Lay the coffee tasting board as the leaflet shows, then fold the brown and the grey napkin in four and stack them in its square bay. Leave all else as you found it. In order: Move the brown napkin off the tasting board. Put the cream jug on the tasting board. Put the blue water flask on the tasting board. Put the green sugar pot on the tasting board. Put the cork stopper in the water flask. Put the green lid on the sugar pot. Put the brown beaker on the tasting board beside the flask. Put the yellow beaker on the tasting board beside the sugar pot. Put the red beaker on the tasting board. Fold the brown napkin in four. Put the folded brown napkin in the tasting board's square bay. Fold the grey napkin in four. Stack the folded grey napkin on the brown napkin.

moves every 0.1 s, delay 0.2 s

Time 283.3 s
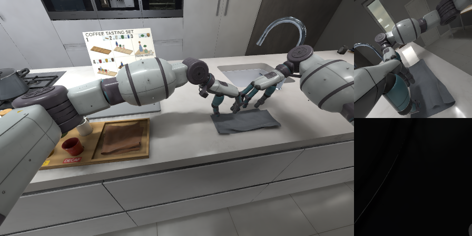C542 R587598386479598496404479482054t521521653i530595655m506595654e638570290 L554599372521598504404521482054t521479653i530405654m506404655e413560324 E500542

R500513500500501499500 L501514500
R500512501 L501512500
R500507500 L501508500
Lt501501500
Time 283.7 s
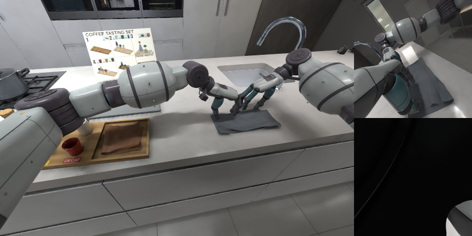C542 R588602386480598496404480483053t521521653i530595655m506595654e638571290 L554603372521598504404521482053t521479653i530405654m506404655e413563324 E500542

R500504501
Rt502499500 L501504501
R500503501
Rt501499501 L500503500t502502501
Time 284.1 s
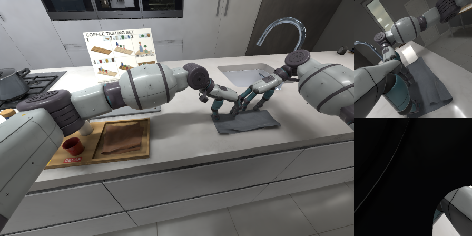C542 R588603387481598497403481483053t520521653i530595655m506595654e638572290 L554603372520598504404521482053t520478653i530405654m506404655e413563324 E500542

hold
Rt501499501
Rt501498500 Lt502503500
Rt501498500
R501503500
R504503500 Lt502503500
R508503501
R511503501t501497500 Lt502504501
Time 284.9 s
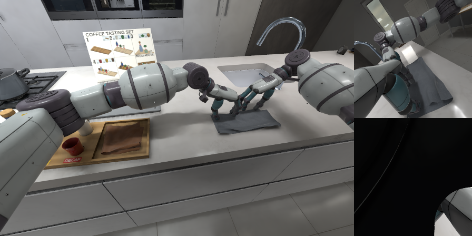C542 R588602387481598497403481483053t521522653i530595655m506595654e638572290 L554603372520598504404521482053t521478653i530405654m506404655e413563324 E500542

R512503501t501495501
R512504501t501494501
R512504501t501493501
R511504501
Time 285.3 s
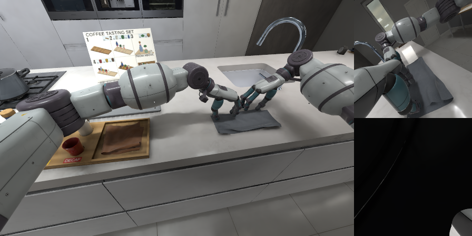C542 R591603387481598497403480483051t522524653i530595655m506595654e638571290 L554603372520598504404521482054t522479653i530405654m506404655e413563324 E500542

R511505501t500491501
R508505501t500490501 L501503500
Lt501504500
Rt499489500
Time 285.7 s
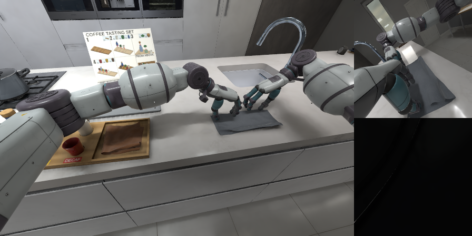C542 R596603387480598497404480483050t522525653i530595655m506595654e638571290 L554603372520598504404521482054t522479653i530405654m506404655e413563324 E500542

Rt499488500 Lt500503500
Rt499491500 L500503501m500501500
R502500500t499500500i500496500m500496500 L500499501t500497500i500503500m500504500
R503493500t499502500i500497500m500499500 L500492501i500502500m500501500
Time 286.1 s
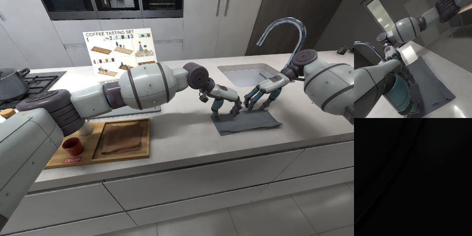C542 R596603387481598497403480483052t522523653i530595655m506595654e638571290 L555603372521598504404521482055t522480653i530405654m506404655e413563324 E500542

R502489493500500499500t500512499i500493499m500497499 L502488502499500502500t500487498i500508499m500504499
R500490481501500496500t501521497i500488498m500495499 L506489503499500506500t499498500i500502500m500502500
R499492465501500493500t500499500i500500501m500499500 L511492504498500511500t500497500i500502500
R500492454501500491500t500493501i500504501m500500501e532491461 L516494506497501514500t500491499i500506499m500505499
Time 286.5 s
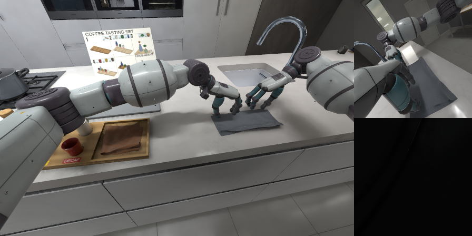C542 R596600385482598497403482483042t522528653i530590654m506592654e639570288 L555600372519598503403519482043t522473653i530410654m506408654e414561324 E500542

R495492451501500490500 L521494507498501513500t500502500i500499500m499500500
R487494456501500491500 L526495508499500509500m500499500e540480508
R477497466501499494500 L529496508e538487506
R470500477 L532497508e536493504
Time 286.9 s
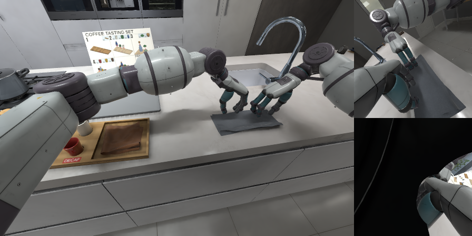C542 R594597366497600500401497483045t522526653i530591655m506591654e652566272 L562598375501600500402501483042t521472653i530411654m505410654e431551330 E500542

R468503486 L531501506e532499502
R472502491 L528500505e528499501
R482502494 L519500503e518499500
R491501497
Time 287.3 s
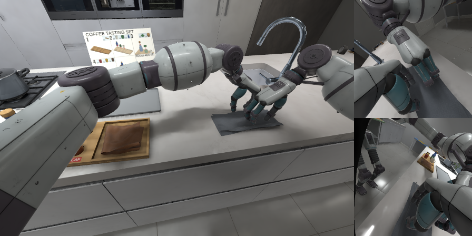C542 R583597358500600500402500482046t522525653i530591655m506591655e654566269 L575597377500600499402500482046t521475653i530409654m506409654e445549330 E500542

L501500500
hold
L500500500500500500500
hold
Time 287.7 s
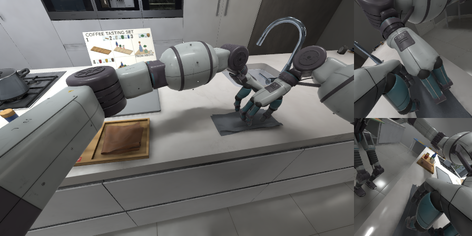C542 R581597358500600500402500482046t522525653i530591655m506591655e654567270 L577597377500600500402500482046t521475653i530409654m506409654e447549331 E500542

hold
L500500500
R500501501
hold
hold
